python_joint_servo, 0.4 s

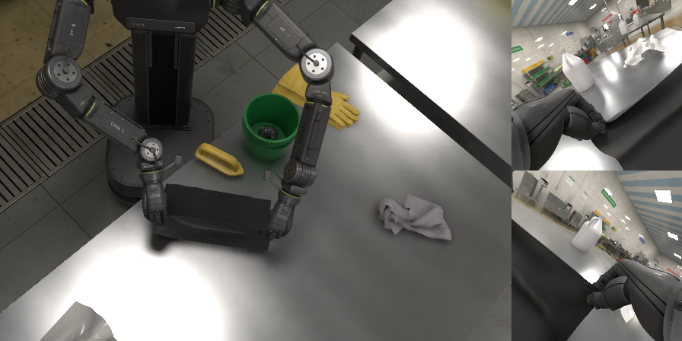R joints 88 11 -120 81 21 -49 110, 639 35 145, 33 14 -93, 93 11 34, 0, tips 13 35 105, 19 45 106, 3 40 106, -11 38 103, -23 40 92. L joints 86 50 -115 66 128 -16 -18, 667 324 145, 14 -24 -96, -96 19 -19, 0, tips 12 -36 104, 18 -41 105, 4 -45 107, -10 -38 103, -24 -40 92. Torso joints 788. Camera 1313 61 1811, -45 13 -89, 1 99 13
right.servo_j([1.533, 0.185, -2.092, 1.411, 0.370, -0.853, 1.926])
right.gripper.move(0.000)
right.move_thumb(0.013, 0.035, 0.105)
right.move_index(0.019, 0.045, 0.106)
right.move_middle(0.003, 0.040, 0.106)
right.move_ring(-0.011, 0.038, 0.103)
right.move_little(-0.023, 0.040, 0.092)
left.servo_j([1.500, 0.877, -2.003, 1.146, 2.230, -0.285, -0.316])
left.gripper.move(0.000)
left.move_thumb(0.012, -0.036, 0.104)
left.move_index(0.018, -0.041, 0.105)
left.move_middle(0.004, -0.045, 0.107)
left.move_ring(-0.010, -0.038, 0.103)
left.move_little(-0.024, -0.040, 0.092)
torso.move(0.788)

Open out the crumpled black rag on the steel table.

right.servo_j([1.453, 0.199, -2.055, 1.473, 0.295, -0.957, 1.955])
right.move_thumb(0.019, 0.075, 0.079)
right.move_index(0.015, 0.019, 0.093)
right.move_middle(0.005, 0.029, 0.098)
right.move_ring(-0.010, 0.039, 0.103)
left.servo_j([1.458, 0.932, -2.005, 1.222, 2.217, -0.245, -0.341])
left.move_thumb(0.019, -0.073, 0.078)
left.move_index(0.015, -0.020, 0.093)
left.move_middle(0.004, -0.030, 0.098)
left.move_ring(-0.010, -0.038, 0.102)
left.move_little(-0.023, -0.041, 0.092)
torso.move(0.791)
